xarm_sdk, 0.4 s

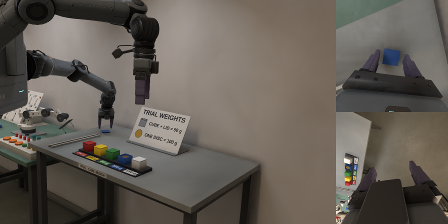R 590 -152 419, 0 0 -100, 0 -100 0, 94. L 207 903 41, -14 31 -94, 92 40 0, 64. Base. Camera 735 -1187 595, -6 98 -20, 100 7 5
right.set_servo_cartesian([590.3, -151.9, 419.4, -180.0, 0.1, 0.0])
right.set_gripper_position(850)
left.set_servo_cartesian([206.8, 903.0, 41.5, -180.0, -20.0, 113.7])
left.set_gripper_position(577)
base.move(0.0, 0.0, 0.0)

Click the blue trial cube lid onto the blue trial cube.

right.set_servo_cartesian([590.6, -151.9, 419.4, -180.0, 0.1, 0.0])
left.set_servo_cartesian([207.2, 903.3, 20.5, -180.1, -20.1, 113.7])
base.move(0.1, -0.2, 0.0)
